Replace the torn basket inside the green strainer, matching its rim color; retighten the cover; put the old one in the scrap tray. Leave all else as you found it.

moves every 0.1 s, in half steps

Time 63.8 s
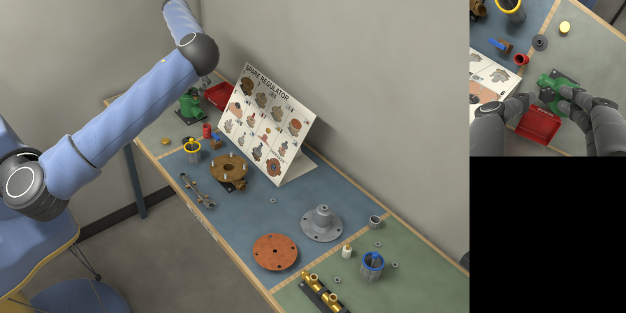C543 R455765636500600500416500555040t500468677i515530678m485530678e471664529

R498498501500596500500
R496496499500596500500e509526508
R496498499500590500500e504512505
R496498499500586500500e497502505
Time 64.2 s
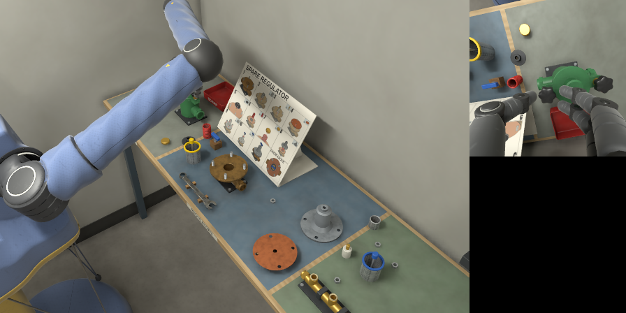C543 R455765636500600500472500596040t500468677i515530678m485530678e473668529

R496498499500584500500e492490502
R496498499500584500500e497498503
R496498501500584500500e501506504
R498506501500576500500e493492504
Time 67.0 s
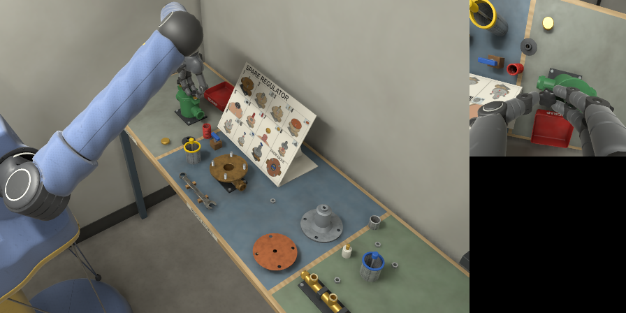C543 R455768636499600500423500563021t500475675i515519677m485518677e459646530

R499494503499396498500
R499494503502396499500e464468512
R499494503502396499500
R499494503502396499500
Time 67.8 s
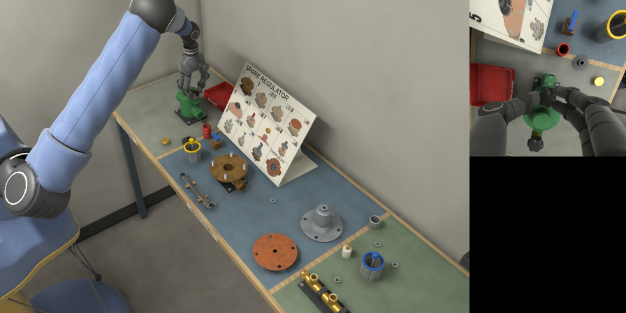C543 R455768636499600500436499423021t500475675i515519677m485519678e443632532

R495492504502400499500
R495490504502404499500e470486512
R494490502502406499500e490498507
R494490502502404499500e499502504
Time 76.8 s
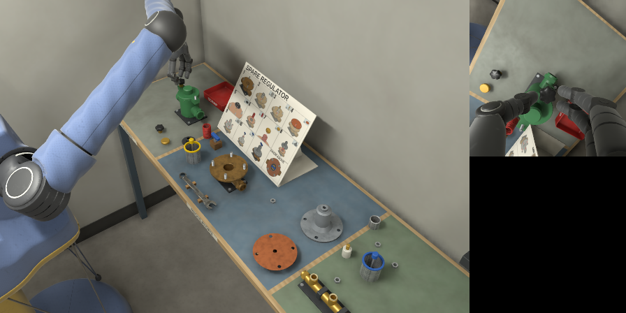C543 R439767660500600499542501591036t500470676i515528678m485528678e447658552

hold
hold
hold
R496506501t500503500i500496500m500496500
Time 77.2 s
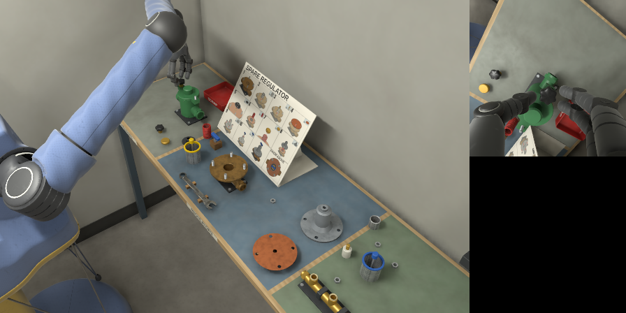C543 R439767660500600500542500591040t500468676i515531678m485531678e448658552

R496512501t500504500
R497510499i500496500m500496500
R497504499t500504500i500496500m500496500
Rt500504500i500496500m500496500
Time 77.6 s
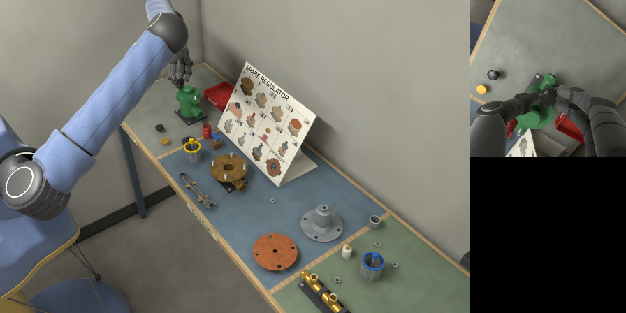C543 R439769660500600500542500591032t500472676i515526678m485526678e448659552

R496496499i500496500m500496500
R497496499500498500500t500499500i500496500m500496500
R498496501500494500500i500496500m500501500
R497498499500484500500t500501500i500501500m500499500e491496505
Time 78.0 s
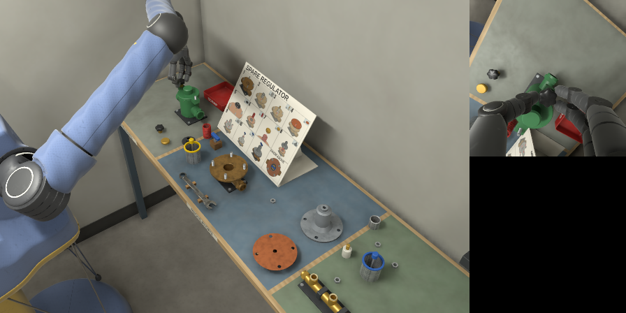C543 R439769660500600500540500592028t500473676i515523678m485524678e448659552

R497498499500468500500t500517495i500489496m500488496
R497496499502438499500t500529488i500480492m500478492
R498496501502410499500t500525489m500480492e476472503
R498496501500396500500t500528487i500481493m500478491
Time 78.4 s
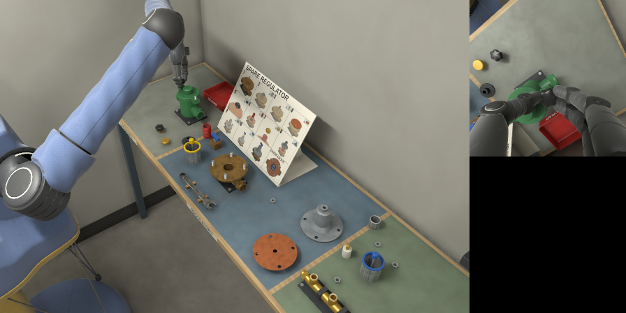C543 R439770660500600500497500600021t500476676i515519677m485522678e445654551

R498494501500394500500t500532484i500479491m500475489
R499494503500394500500t500535481i500476489m500471487e462468506
R499494503500394500500t500538478i500473487m500469485
R499494503500394500500e456470508
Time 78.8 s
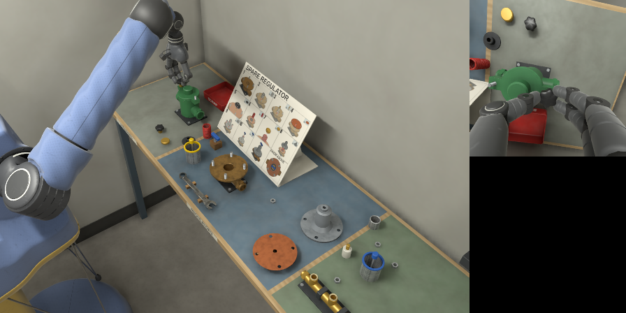C543 R439770660500600500426500568021t500477675i515518676m485522677e437646552

R499494503502394499500t500538479i500474488
R499494503502394499500
R499494503500394500500e452472509
R497494503499394498500
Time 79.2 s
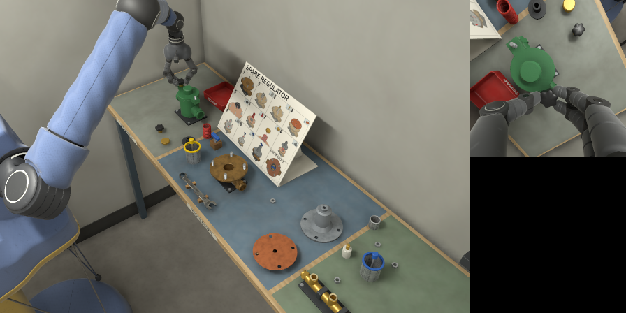C543 R439770660499600500400499494020t500477675i515518676m485522677e429639552

R496494501502396499500
R496492501502400499500
R496492501500402500500e477494507
R496492501500404500500e494504506
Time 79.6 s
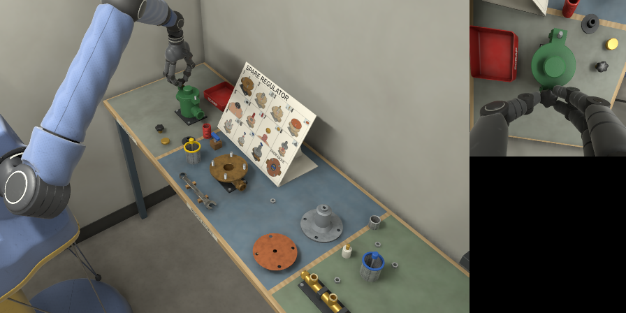C543 R439770660500600499432499427020t500477675i515518676m485522677e421635553

R496492499502404499500e501506504
R496492499502404499500e501506504
R496492499500404500500e502506506
R496492499500404500500e504506505
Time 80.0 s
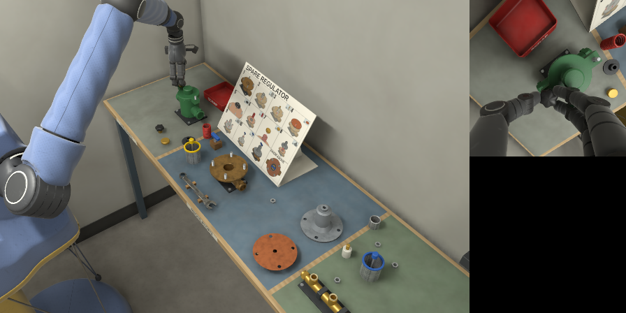C543 R439770660500600500498500400020t500477675i515518676m485522677e420635553

R496494499500404500500e503506503
R496492499500404500500e503508503
R497492499500404500500e503508503
R497492497501404502500e503506503
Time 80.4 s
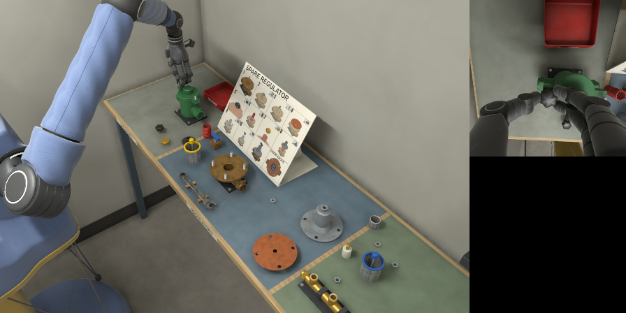C543 R438770660500600499565499424020t500477675i515518676m485522677e420635553

R497492497501404502500e503506503
R497492497500404500500e503506503
R497492497500404500500e504508505
R499492498501404502500e504508505
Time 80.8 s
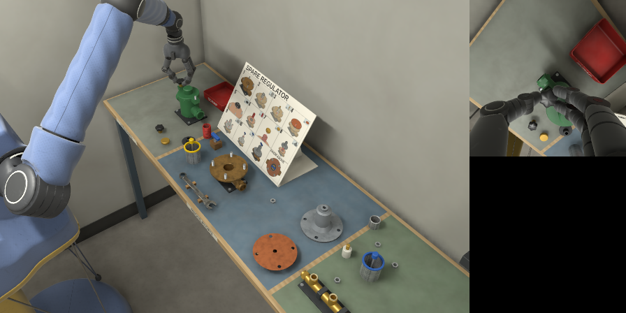C543 R438769660500600500599500486020t500477675i515518676m485522677e420634553

R499492498501430502500e504508505
R499492498500468500500e504508505
hold
hold
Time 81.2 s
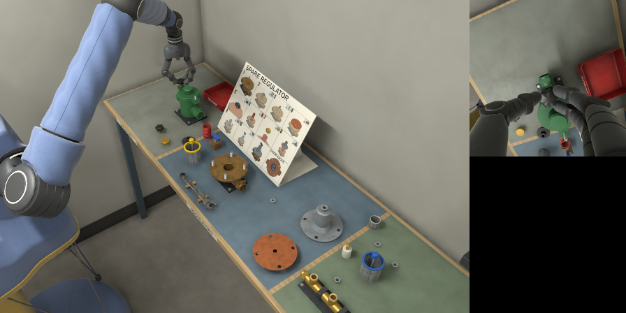C543 R438769660500600500598500518020t500477675i515518676m485522677e420634553

Rt500536481i500475489m500469486
Rt500518493i500488496m500485495
R499490498t500499500i500500501m500500501e511512503
R499488498t500498500i500501500m500501500
R499488498500504500500t500498499i500502499m500502499
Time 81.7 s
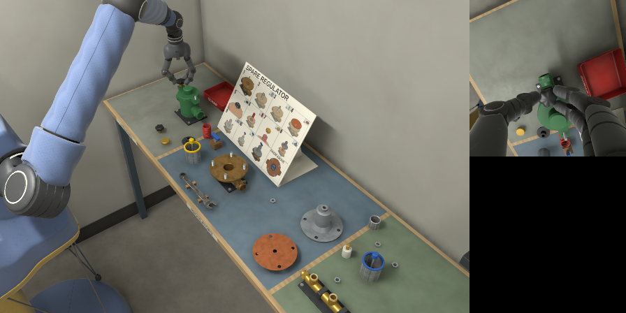C543 R438769660500600500598500518025t500474676i515520678m485523678e422635552

R497484499500522500500t500498499i500503499m500504499
R496482501500548500500t500496500i500508500m500506500
R499486503500578500500t500495501i500510501m500506501
R498494501500600500500i500507501
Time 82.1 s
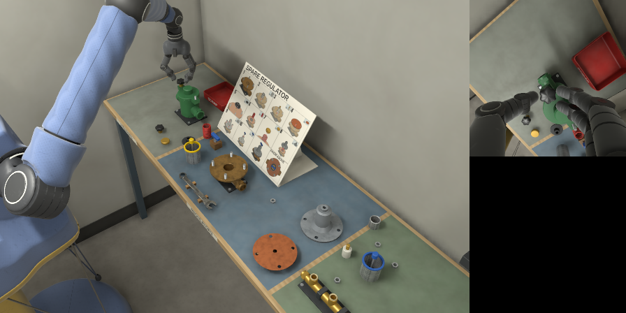C543 R439766660500600500599500484035t500470676i515527677m485528678e426636551

R498498501500610500500t500498501
R498498501500610500500
R496498499498612501500
R496498499497612499500
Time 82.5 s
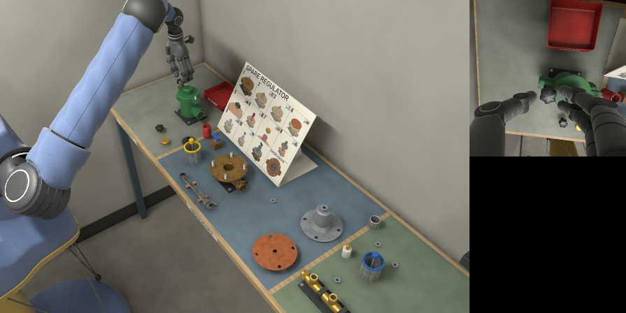C543 R439765660499600500554501416039t500468676i515530678m485530678e436644550

R496498501499610498500
R496498501499610498500
R497498499500610500500
R497500499500608500500e525542511
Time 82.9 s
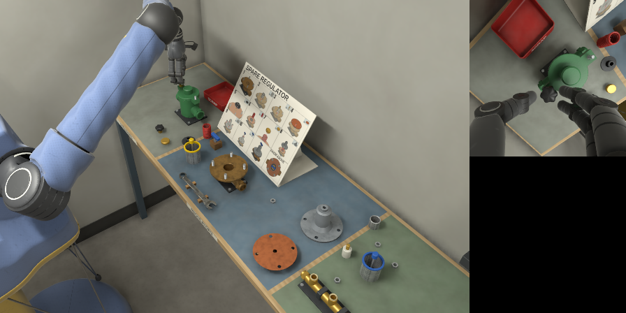C543 R439765660500600500474500404039t500468676i515530678m485530678e444653551

R497498499500604500500
R496496501500602500500
R496498499498602501500
R497498499498602501500e512538513
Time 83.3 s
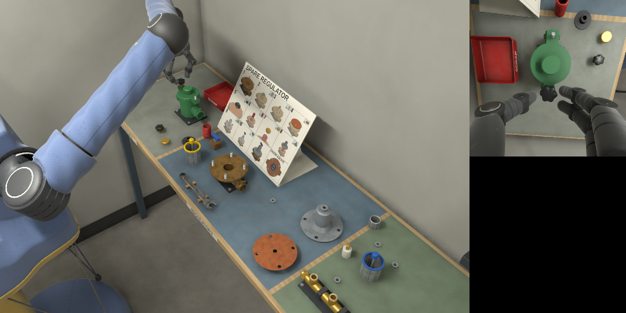C543 R439765660500600500413500450039t500468676i515530678m485530678e449660551

R497500499499600498500
R496498499499600498500
R496498499500600500500
R498498501500600500500e507530510
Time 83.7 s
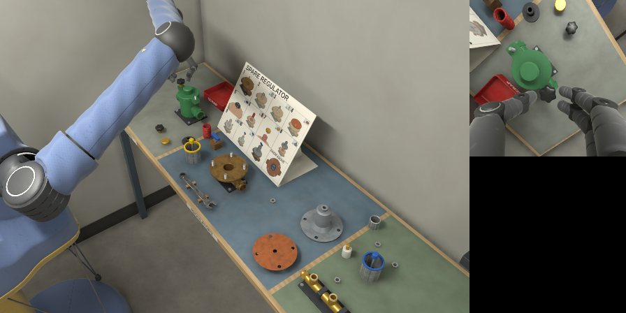C543 R439765660500600500403500524039t500468676i515530678m485530678e453667552

R497498499500598500500
R494498500500596500500e503522510
R496498499500594500500e499516511
R496498499500592500500e497510509
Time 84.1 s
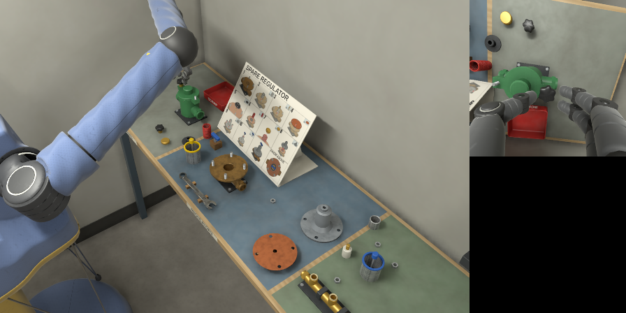C543 R439766660500600500443500582039t500468676i515530678m485530678e455671552

R497498499500592500500e498508507
R497498499500592500500e496506508
R496498499500594500500e497506505
R496498499500592500500e496504506
